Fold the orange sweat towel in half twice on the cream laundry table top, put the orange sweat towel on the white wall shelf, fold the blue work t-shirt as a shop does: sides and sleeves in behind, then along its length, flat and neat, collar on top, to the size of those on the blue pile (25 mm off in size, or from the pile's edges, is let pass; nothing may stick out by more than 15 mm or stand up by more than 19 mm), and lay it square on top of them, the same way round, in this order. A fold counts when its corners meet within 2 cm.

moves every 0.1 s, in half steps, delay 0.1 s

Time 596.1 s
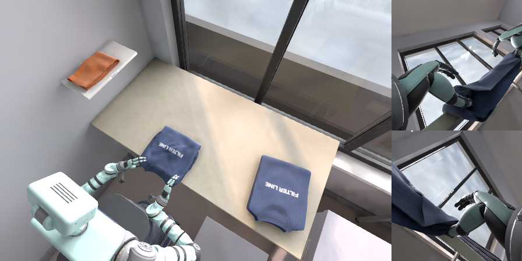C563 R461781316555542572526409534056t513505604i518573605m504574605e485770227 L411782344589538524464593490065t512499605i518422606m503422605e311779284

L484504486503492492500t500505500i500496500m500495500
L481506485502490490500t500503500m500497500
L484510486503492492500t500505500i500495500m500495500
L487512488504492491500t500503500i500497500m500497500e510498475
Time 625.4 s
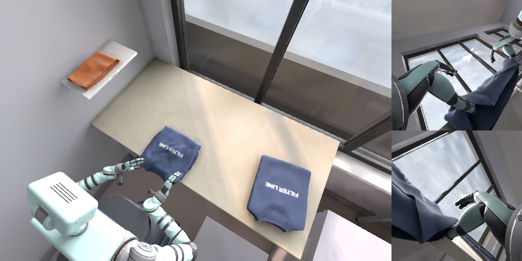C563 R463777319560551562534414538067t513499605i518578606m503580605e481773228 L410778339591534526467594491081t513510603i518413605m503411605e301775292

R499500498496502504500t500505500i500496500m500495500 L486510485502492490500
R498500496496502504500i500496500 L486514485504492489500
R496500497495502503500t500505500i500496500m500495500 L485516487504494489500
R497500499493502504500t500505500i500496500m500495500 L489516492504494491500
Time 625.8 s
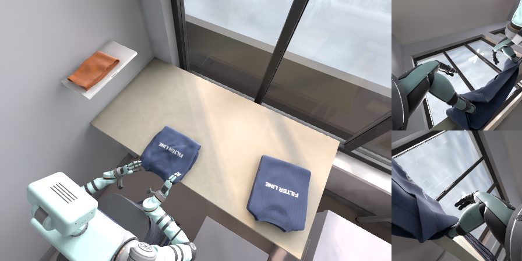C563 R463778319559555559537417541059t513503605i518574605m503575605e480774228 L407780336591526531476597491081t513510603i518413605m503411605e303776283

R499500498493502504500t500503500i500499500m500499500 L493518495503494492500
R499500498493502504500t500508500i500495500m500497500 L495522498503496492500
R499500498491502504500t500504500m500495500 L496524497504496491500
R500500500491502504500t500504500i500496500 L496522497503496492500
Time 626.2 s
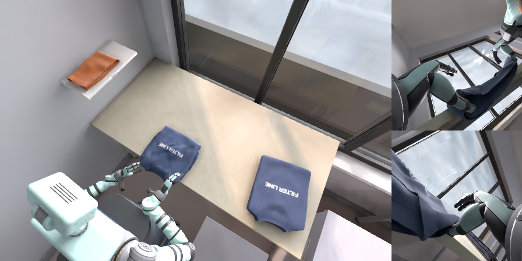C563 R463779318558560554540420546049t513509605i518570605m503572605e478774228 L405785336591519536482598493081t513510603i518413605m503411605e306777278

R497500499491504504500t500504500i500495500m500495500 L496522497503496492500
R497498499491504504500i500495500m500495500 L497518499504496494500
R499500498493502504500t500504500i500495500m500495500 L499516503502498495500
R499500498493502504500t500504500i500496500m500495500 L503514505502498495500
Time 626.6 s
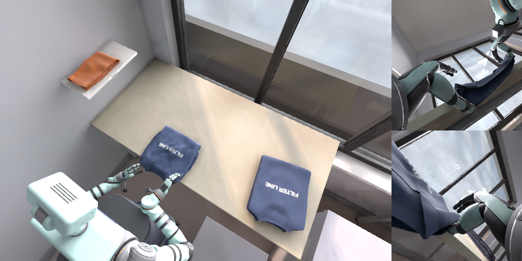C563 R462780318557566549544425550039t513513605i518564606m503565605e476776229 L405790336591513539488599495081t513510603i518413605m503411605e311778277

R496500497493504504500t500504500i500495500m500495500 L504512507503498496500
R496500497493502504500t500504500m500496500 L504510509503498496500
R498500496493502504500t500505500i500495500m500495500 L504506509
R498502496493502504500t500505500 L503502505
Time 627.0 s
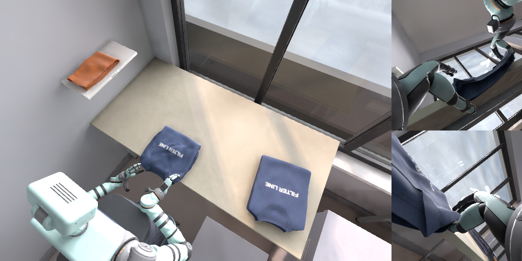C563 R462780318556570544547429553029t513517605i518559606m503559605e474777229 L406793338591509540492600497081t513510603i518413605m503411605e314780279

R496500497493502504500t500505500i500495500m500495500e496502506 L501500502500500500500
R496500497495502503500t500505500i500497500
R498500496495502503500t500505499i500496499m500498499
R498500496493502504500t501511497i500492498m500496499
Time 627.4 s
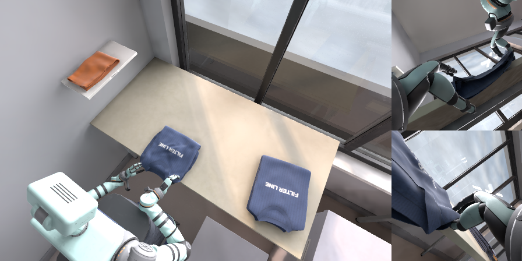C563 R462781318555574539549433556018t513523605i518554606m503554605e473777230 L406793339591509540492600497081t513510603i518413605m503411605e315780280

R496500497495502503500t501516495i500488496m500494498
R496500497495502503500
R498500496495502503500t501510497m500496499
R498500496495502503500
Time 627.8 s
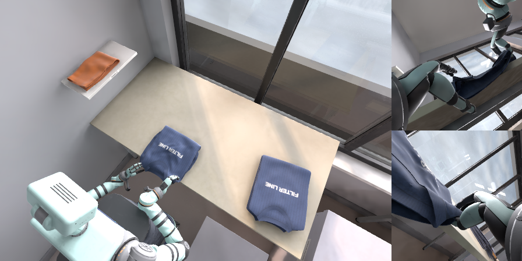C563 R461782317554577534552438559005t514531603i518548604m503550604e470778230 L406793339591509540492600497081t513510603i518413605m503411605e315780280

R496500497495502503500i499492498m500496499
Rt501511496
R498498496i499491497
Rt501512496i499490497m501496499
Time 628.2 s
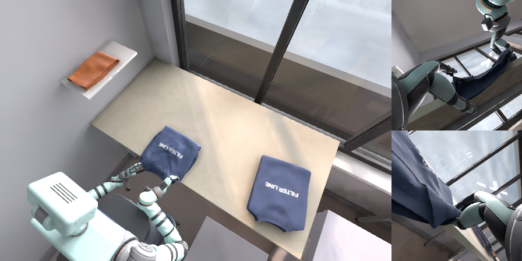C563 R461782317553578532553440560005t514531603i518548605m503549604e469779230 L406793339591509540492600497081t513510603i518413605m503411605e315780280

hold
Rm500495499
Rt501513495i500490496m500495498
Rt501514495
Ri500490496
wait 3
L507496505501498497500
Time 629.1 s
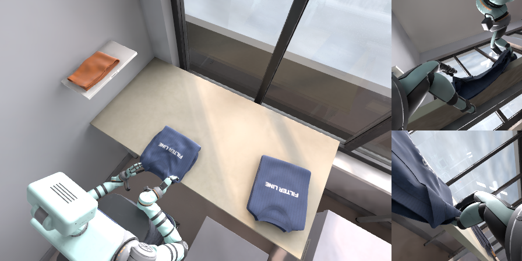C563 R461782317553578532553440559005t514530604i518547605m504548605e469779230 L406793339591509540492600497081t513510603i518413605m503411605e315780280

L516494514503494496500
L518496518503492496500e521508512
L515498517501492497500e516506514
L514496515501492497500e516504514
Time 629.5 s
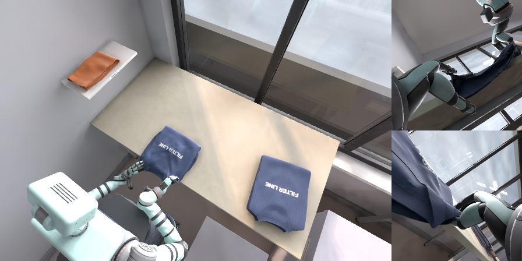C563 R461782317553578532553440559005t514530604i518547605m504548605e469779230 L409793343589506545495600498081t513510603i518413605m503411605e320782282

L514496515501492497500e516504514
L517496516501494497500e517506516
L518498518500494500500e517506516
L515496517500494500500e514502515
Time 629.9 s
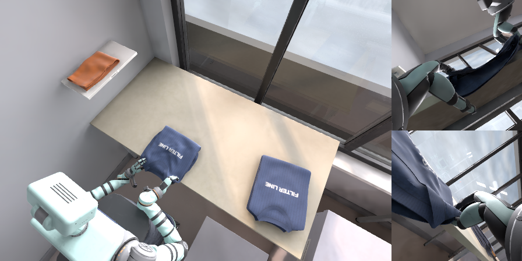C563 R461783317553578532553440559005t514530604i518547605m504548605e469779230 L413793346587504549497600498081t513510603i518413605m503411605e322783285

L511494513502496499500e510502515
L506492508e504500512
L501490502500498500500e496500509
L499484498e489498505
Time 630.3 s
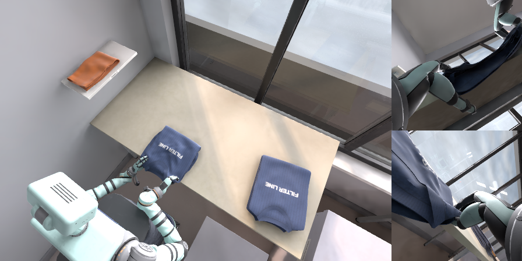C563 R461782317553578532553440559005t514530604i518547605m504548605e469779230 L415792349586503551497600499081t513510603i518413605m503411605e325783288

L497480495e486498503
L496480491
L495484489498502501500
L495486489497502504500
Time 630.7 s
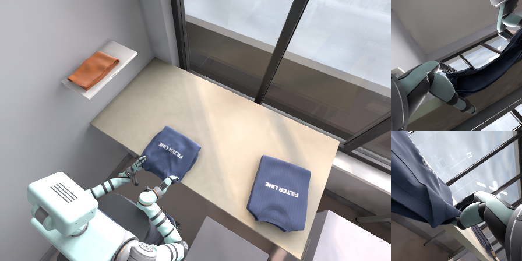C563 R461782317553578532553440559005t514530604i518547605m504548605e469779230 L414789348586504551497600498081t513510603i518413605m503411605e322783288

L494484487498502505500
L494484487498504505500
L495482489496506506500
L496480491496508506500
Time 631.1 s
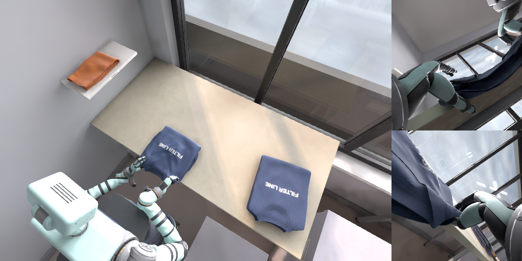C563 R461782317553578532553440559005t514530604i518547605m504548605e469779230 L413786346587508549493600496081t513510603i518413605m503411605e317782286

L496480493496508506500
L498480496496508509500
L500478496495510512500
L501476497495510512500
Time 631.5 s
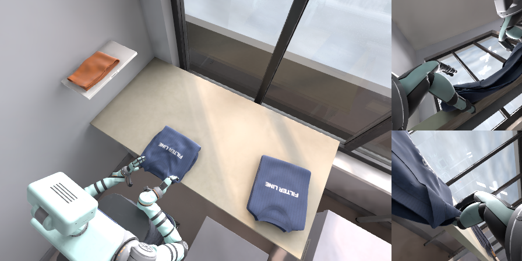C563 R461782317553578532553440559005t514530604i518547605m504548605e469779230 L413782344589518542484598492081t513510603i518413605m503411605e310779288

L501478497495508512500
L499486498497506508500
hold
hold
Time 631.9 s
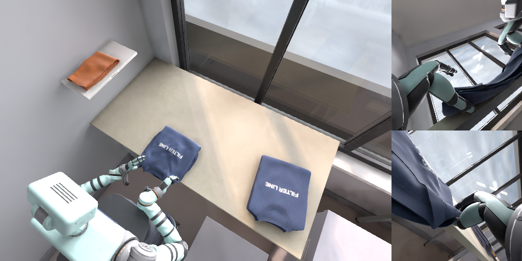C563 R461782317553578532553440559005t514530604i518547605m504548605e469779230 L413779344589524538478597491081t513510603i518413605m503411605e307778291

hold
hold
L502496499500504504500t500498501i500499500m500502500
L504494498498508510500t500497501i500502500
L502492499499508512500t500492502i500501500m500501500
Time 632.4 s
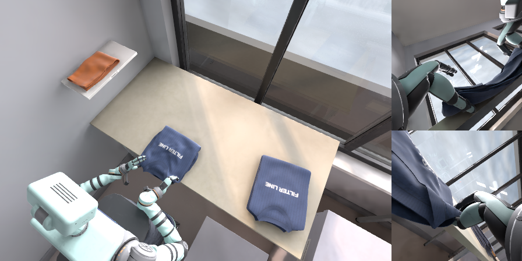C563 R461782317553578532553440559005t514530604i518547605m504548605e469779230 L413779344590526536475596491081t513509604i518413605m503412605e306777293

L502492499499508512500t500489502i500504501m500501500
L501492497498510510500t500498500i500502500m500504500
L501492497496510511500t500497501i500504501m500502500
L502494499496508509500t500502499i500501500m500502500
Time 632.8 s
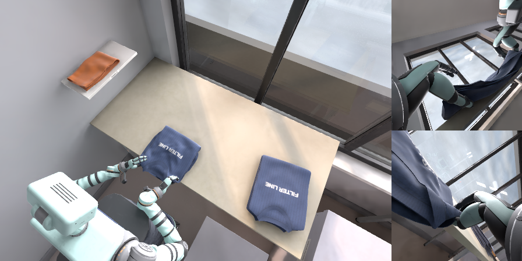C563 R461782317553578532553440559005t514530604i518547605m504548605e469779230 L414778344589534529467594492073t513502605i518417606m503415605e302775299

L500494500495508507500t500498499i500503499m500505500
L500496500495508507500i500503499
L500498500494508505500t499497500i500503500m500505500
L500498500494508505500t499499500i500501500m500501500
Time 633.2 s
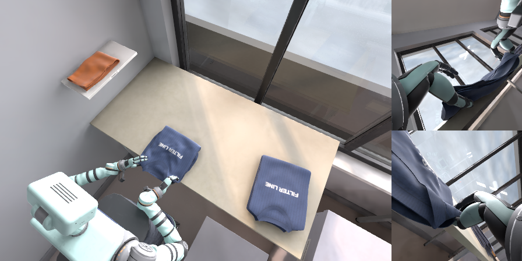C563 R461782317553578532553440559005t514530604i518547605m504548605e469779230 L414778344589541522460591490067t513500604i518421605m503420605e300772306

L498496501492506506500t500494500i500504500m500501500
L498498501489506505500t500498500i500502500m500502500
L498500501491506504500t500496500i500505500m500505500
L500500500491506504500t500496500i500505500m500505500
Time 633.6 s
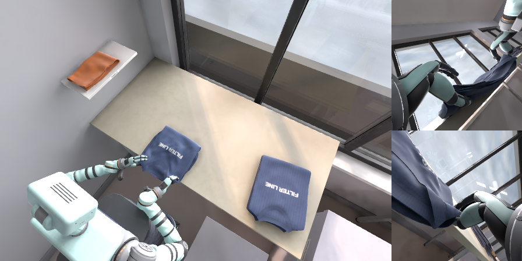C563 R461782317553578532553440559005t514530604i518547605m504548605e469779230 L414779344588546514456589486061t513497605i518424605m503422605e298769311

L500498500489506505500i500505500m500505500
L498498501489506505500t500496500i500505500m500505500
L497500499491506504500t500496500i500505500m500505500
L497502499491506504500t500496500i500505500m500505500
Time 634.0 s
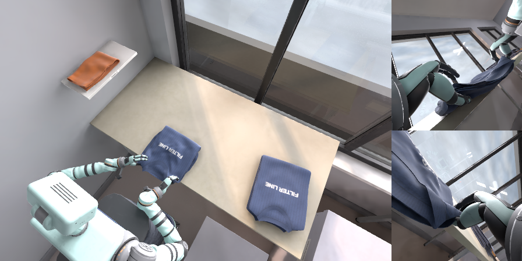C563 R461782317553578532553440559005t514530604i518547605m504548605e469779230 L413779344587550507452586481050t513492605i517431605m503429605e296766316

L498500501489506505500t500496500i500505500m500505500
L498500501489506505500t500496500m500505500
L499500498492506506500t500496500i500505500m500505500
L499500498492506506500t500496500m500505500
